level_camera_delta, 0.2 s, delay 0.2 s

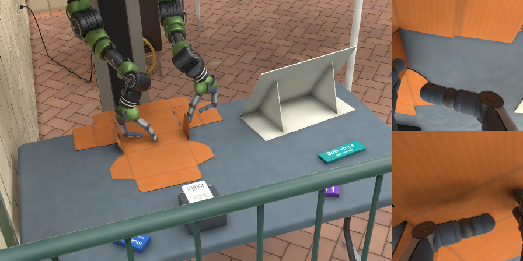R -287 1133 1585, 19 94 -28, 98 -19 1, 33, tips 0 27 116, 12 75 146, -12 77 144. L -9 1075 1660, 4 95 -30, 94 6 33, 32, tips 0 -27 116, 12 -72 147, -12 -80 145. Base. Camera 1876, -3 57 82, 100 5 0

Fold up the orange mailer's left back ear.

R500504502500500503498t500500500i500495503m500500500 L454525482497505517499t500500500i500500500m500502501 B500500500
